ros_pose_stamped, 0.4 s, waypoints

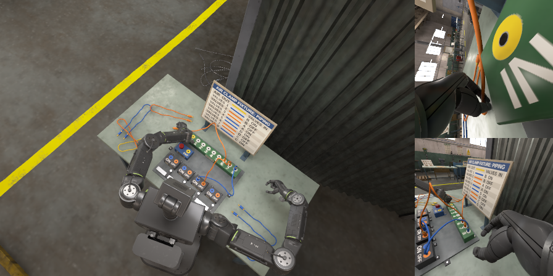R 373 -423 281, -15 55 -82, 97 26 0, 14, tips 12 21 104, 13 58 105, 6 36 63, -9 34 55, -18 33 50. L 653 196 6, -2 54 -84, -100 -5 0, 0, tips 12 -34 104, 14 -46 106, 5 -36 62, -8 -34 54, -18 -33 49. Base. Camera -108 -98 1652, 42 5 -90, 32 -94 10
right_pose: {position: {x: 0.3726, y: -0.4226, z: 0.2809}, orientation: {x: -0.581, y: -0.756, z: -0.182, w: 0.240}}
right_gripper: {position: 0.0136}
right_thumb: {thumb_x: 0.0124, thumb_y: 0.0209, thumb_z: 0.1044}
right_index: {index_x: 0.0130, index_y: 0.0582, index_z: 0.1050}
right_middle: {middle_x: 0.0056, middle_y: 0.0361, middle_z: 0.0627}
right_ring: {ring_x: -0.0086, ring_y: 0.0336, ring_z: 0.0553}
right_little: {little_x: -0.0183, little_y: 0.0328, little_z: 0.0500}
left_pose: {position: {x: 0.6526, y: 0.1960, z: 0.0058}, orientation: {x: -0.694, y: 0.662, z: 0.203, w: 0.196}}
left_gripper: {position: 0.0000}
left_thumb: {thumb_x: 0.0119, thumb_y: -0.0339, thumb_z: 0.1044}
left_index: {index_x: 0.0141, index_y: -0.0458, index_z: 0.1061}
left_middle: {middle_x: 0.0048, middle_y: -0.0364, middle_z: 0.0616}
left_ring: {ring_x: -0.0083, ring_y: -0.0335, ring_z: 0.0542}
left_little: {little_x: -0.0175, little_y: -0.0327, little_z: 0.0488}
base: {forward: 0.0000, left: 0.0000, turn_left: 0.000}

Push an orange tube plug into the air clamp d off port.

right_pose: {position: {x: 0.3722, y: -0.4229, z: 0.2809}, orientation: {x: -0.581, y: -0.756, z: -0.182, w: 0.240}}
right_gripper: {position: 0.0135}
right_thumb: {thumb_x: 0.0127, thumb_y: 0.0200, thumb_z: 0.1039}
right_index: {index_x: 0.0129, index_y: 0.0586, index_z: 0.1050}
right_middle: {middle_x: 0.0056, middle_y: 0.0361, middle_z: 0.0628}
right_ring: {ring_x: -0.0087, ring_y: 0.0336, ring_z: 0.0546}
right_little: {little_x: -0.0180, little_y: 0.0332, little_z: 0.0495}
left_pose: {position: {x: 0.6529, y: 0.1998, z: 0.0056}, orientation: {x: -0.693, y: 0.664, z: 0.202, w: 0.196}}
left_thumb: {thumb_x: 0.0132, thumb_y: -0.0412, thumb_z: 0.1037}
left_index: {index_x: 0.0150, index_y: -0.0387, index_z: 0.1039}
left_middle: {middle_x: 0.0047, middle_y: -0.0367, middle_z: 0.0629}
left_ring: {ring_x: -0.0083, ring_y: -0.0336, ring_z: 0.0553}
left_little: {little_x: -0.0173, little_y: -0.0328, little_z: 0.0497}
base: {forward: 0.0001, left: 0.0001, turn_left: 0.000}
